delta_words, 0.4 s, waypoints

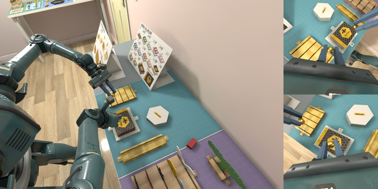R -163 606 401, 27 78 56, 90 -1 -43, 22. L -205 601 546, 54 74 -41, -60 0 -80, 22. Base. Camera 711, -5 75 66, 100 7 0

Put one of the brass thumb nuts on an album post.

R left 40 down 20 away 27 ccw 17 close 3 L right 0 close 3 B500500500
